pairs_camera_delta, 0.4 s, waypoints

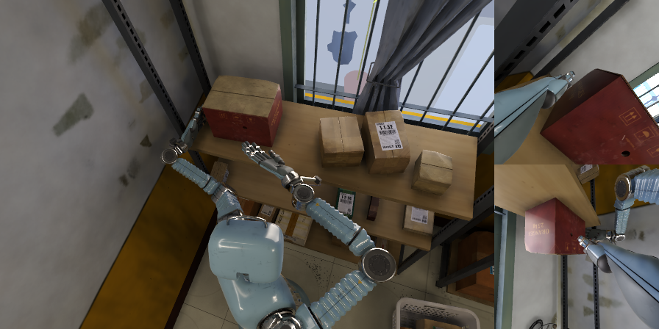R 89 -96 1161, 1 -99 -14, -65 -12 75, 54, tips 58 140 61, 29 204 87, 5 218 91, -19 206 88, -45 176 76. L -146 -183 1442, 99 -4 -11, -3 84 -54, 54, tips 57 -140 60, 29 -204 87, 5 -218 91, -19 -206 88, -45 -175 76. Camera 1683, -14 -48 -87

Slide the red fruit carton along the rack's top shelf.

R: position x=-27 y=+10 z=+39 rotation rx=+8.9 ry=+30.5 rz=-25.4 grip=-1 thumb thumb_x=-1 thumb_y=+0 thumb_z=+0 index index_x=+0 index_y=-1 index_z=+1 middle middle_x=+0 middle_y=-1 middle_z=+1 little little_x=+0 little_y=+0 little_z=-1 | L: position x=+0 y=+1 z=+0 rotation rx=+0.0 ry=+0.0 rz=-0.1 grip=+1 thumb thumb_x=+0 thumb_y=+0 thumb_z=+0 index index_x=+0 index_y=+1 index_z=+1 middle middle_x=+0 middle_y=+1 middle_z=+1 ring ring_x=+0 ring_y=+0 ring_z=+0
